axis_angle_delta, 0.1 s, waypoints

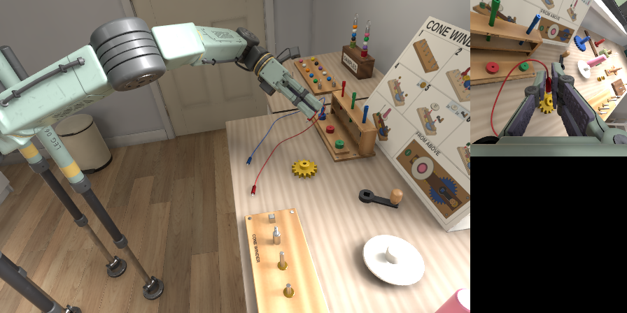R 718 492 910, 85 -18 -50, 19 -77 60, 8. Camera 927 -107 1286, -48 61 -63, 84 52 -13

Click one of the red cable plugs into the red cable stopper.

position: 0.6 5.3 -1.0; rotation: 0.82 -0.57 0.06 31.2; gripper: 0.0
